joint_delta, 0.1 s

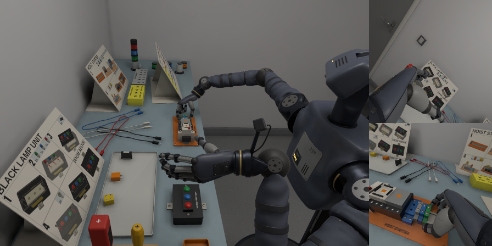R joints 46 90 -62 76 138 -48 -27, 481 -549 33, 3 47 -88, 100 -2 2, 29, tips 13 16 124, 15 76 125, 6 45 63, -10 43 56, -22 42 51. L joints 53 27 -23 136 21 -92 120, 531 113 349, 63 -76 -17, -76 -64 4, 96, tips 15 12 123, 21 -106 124, 4 -106 125, -13 -107 122, -28 -104 102. Torso joints 600. Base. Camera 566 624 753, -6 -84 -54, -100 4 5

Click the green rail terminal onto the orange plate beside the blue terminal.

R492488494490501507488485t504538488i505461486m500500500r500499500l501499500 L502497496495497501500500
